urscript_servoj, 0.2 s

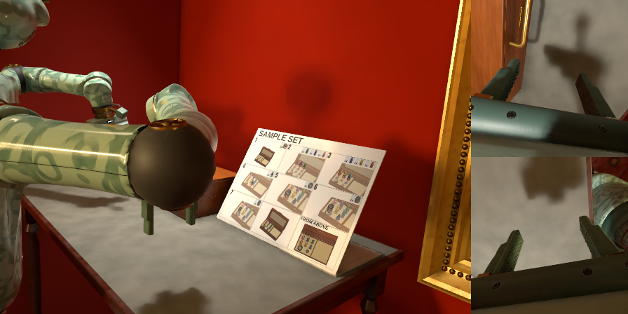R joints 106 65 -83 135 -123 118 -65, 383 -254 938, 0 0 -100, -100 -9 0, 79. L joints 141 68 -120 127 -117 95 -57, 462 307 963, 25 1 -97, -96 -9 -25, 78. Torso joints 225. Base. Camera 86 -869 1200, 57 80 -19, 82 -57 5
servoj([1.8430, 1.1391, -1.4426, 2.3535, -2.1384, 2.0677, -1.1383]) # right
rq_move(72) # right
servoj([2.4557, 1.1919, -2.0922, 2.2172, -2.0453, 1.6536, -0.9948]) # left
rq_move(74) # left
set_torso([0.225])
set_base([0.000, 0.000, 0.0000])

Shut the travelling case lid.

servoj([1.8436, 1.1384, -1.4430, 2.3534, -2.1394, 2.0687, -1.1382]) # right
servoj([2.5394, 1.2933, -2.1042, 2.2542, -2.0249, 1.7932, -1.1230]) # left
rq_move(39) # left
set_base([0.000, 0.000, -0.0001])
